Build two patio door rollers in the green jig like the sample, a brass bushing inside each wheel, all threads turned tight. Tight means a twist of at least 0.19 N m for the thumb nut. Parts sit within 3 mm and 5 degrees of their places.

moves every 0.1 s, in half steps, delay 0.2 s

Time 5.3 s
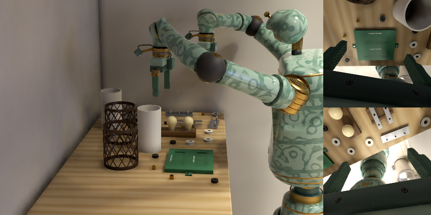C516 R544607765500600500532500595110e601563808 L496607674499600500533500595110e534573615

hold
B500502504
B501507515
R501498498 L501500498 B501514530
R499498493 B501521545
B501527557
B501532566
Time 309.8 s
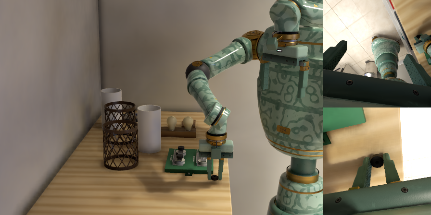C516 R541664625500600500600500501024e528591695 L578580569499600500436500577110e649541579

R481464568503436499500
R474486589503426499500
R471496601501418498500
R470506607501422498500
R473514602502434501500e471494590
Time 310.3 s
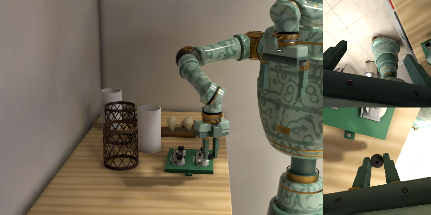C516 R537654641500600500586501552024e518581711 L578580569499600500436500577110e649541579

R480520570502458501500
R490524537503480499500
R497516512
R500506504500498500500
hold
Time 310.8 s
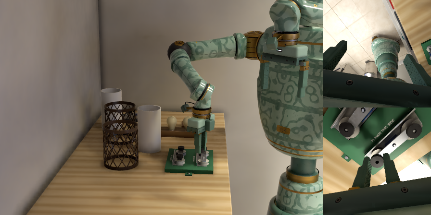C516 R532659659500600500558500582024e514581725 L578580570499600500436500577110e649541579

hold
R512504492
R520508485
R516508489
R508506497500508500500
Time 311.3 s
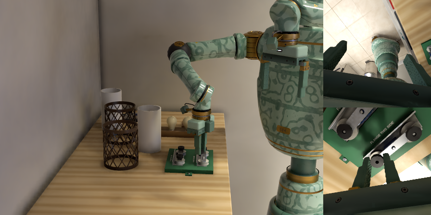C516 R533660658500600500558500582024e514582723 L578580570499600500436500577110e649541579

R504506502500548500500
R501506503500592500500
R499504502500616500500
R500504500499620502500
R502504501499620502500
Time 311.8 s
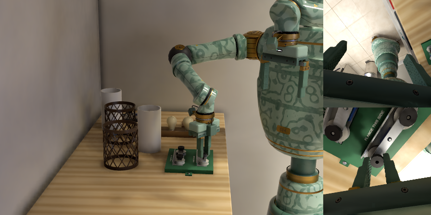C516 R534662657500600500592500540024e515586724 L578580570499600500436500577110e649541579

R502504501498622499500
R502504501498622499500
R502502501500622500500
R502502501500620500500
R502502501498620499500
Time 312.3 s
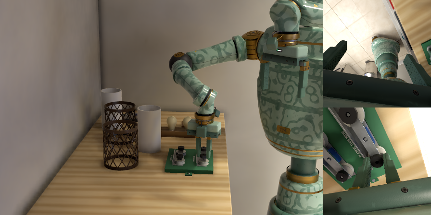C516 R534662657500600500584500446024e516594726 L578580570499600500436500577110e649541579

R502502501498620499500
R502502501500622500500
R502502501500622500500
R502502501498620499500
R502502501498620499500e507520503
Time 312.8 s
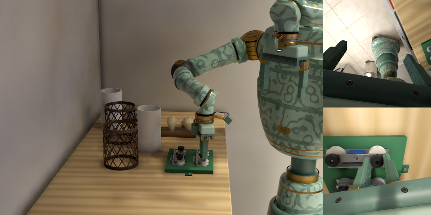C516 R534662657499600500491500400024e518602727 L578580570499600500436500577110e649541579

R502502501500622500500e503506499
R502502501500622500500
R502502501499612502500
R502502501500572500500
R502502501498528499500
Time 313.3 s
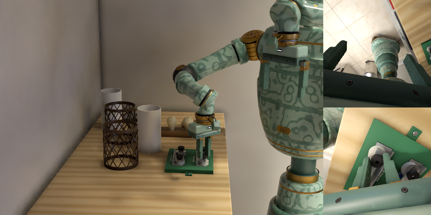C516 R534662657499600500405499470024e520607728 L578580570499600500436500577110e649541579

hold
R502502501500500500500
R502502501500492500510
R502504501500452500500
R500502500500410500500
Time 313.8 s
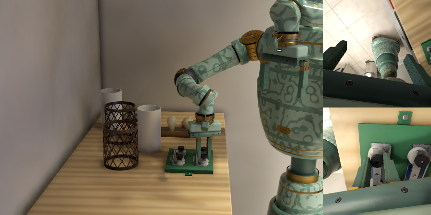C516 R534662657500600500401500483024e520608728 L578580570499600500436500577110e649541579

R500500500500388500500
R500500500500384500500
R499500502500384500500
R499498502500384500500
R500498500500384500500
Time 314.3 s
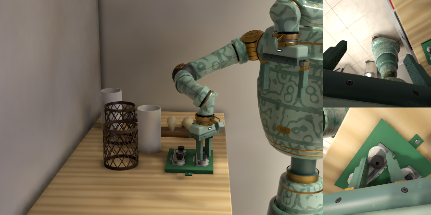C516 R534663657500600500447500415034e518601727 L578580570499600500436500577110e649541579

R500498500500384500500
R500500500502386501500
R502500501500384500500
R502498501500384500500
R500498500500384500500
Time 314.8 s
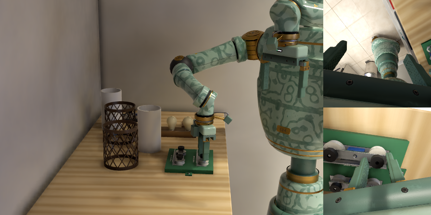C516 R534663657500600500547500412034e516593725 L578580570499600500436500577110e649541579

R500498500500384500500
R500498500500386500500
R502498501500384500500
R502500501501384498500
R501500503501384498500
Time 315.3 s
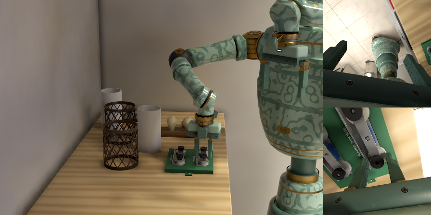C516 R534663657500600500600500496034e515586723 L578580570499600500436500577110e649541579

R499498502500384500500
R500498500500386500500
R500498500500384500500
R500498500500384500500
R502498501500384500500
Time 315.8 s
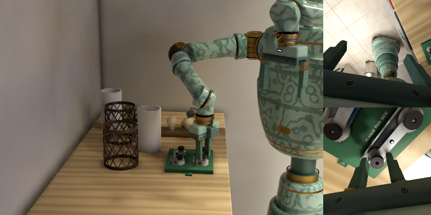C516 R534663657500600500554500584034e515579720 L578580570499600500436500577110e649541579

R502500501500386500500
R500500500500384500500
R500500500500384500500
R500498500500384500500
R502498501500384500500
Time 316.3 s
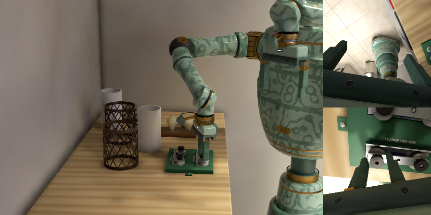C516 R534663657500600500454500589034e515574717 L578580570499600500436500577110e649541579

R502498501500392500500
R499500502502430501500
R500498500
R500498500500496500500
hold
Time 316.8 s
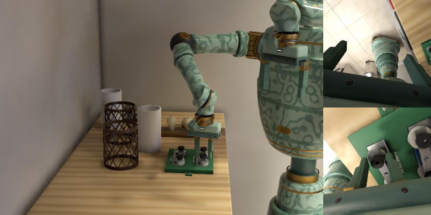C516 R534663657500600500404500526034e516570715 L578580570499600500436500577110e649541579

hold
R501500503500550500484
R501502503500598500500
R502502501500622500500
R502502501500622500500
